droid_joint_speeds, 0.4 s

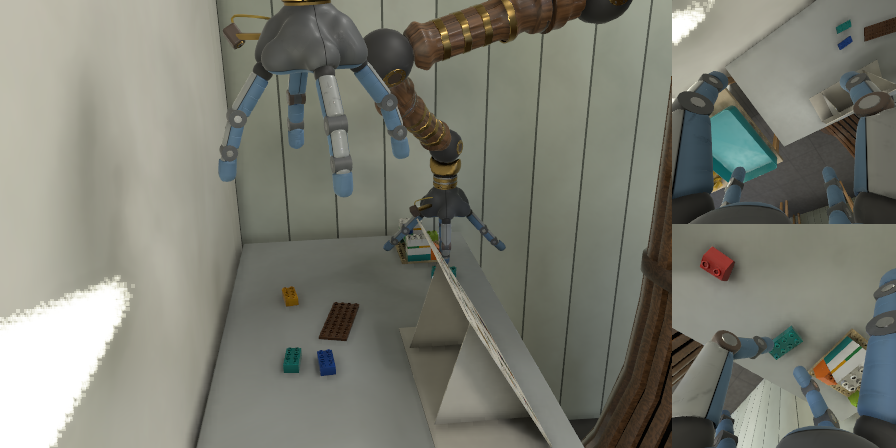R joints 1 82 141 124 131 56 151, 284 -503 69, -1 0 -100, -37 -93 0, 48, tips 0 -34 179, 145 0 158, 0 34 178, -143 0 160. L joints 32 98 -83 82 97 -98 141, 773 152 551, 0 0 -100, 0 -100 0, 195, tips 0 110 179, 110 0 179, 0 -110 179, -110 0 179. Torso joints 485. Camera 964 912 769, -25 -90 -37, -96 28 -5

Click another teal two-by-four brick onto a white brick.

[0.00, -0.02, 0.02, -0.03, 0.02, -0.02, 0.00, 0.76, 0.000, 0.000, 0.000, 0.000, 0.000, 0.000, 0.000, 0.000, 0.000, 0.000, 0.000, 0.000, 0.00, 0.00, 0.00, 0.00, 0.00, 0.00, 0.00, 0.00, 0.000, 0.000, 0.000, 0.000, 0.000, 0.000, 0.000, 0.000, 0.000, 0.000, 0.000, 0.000, 0.002]
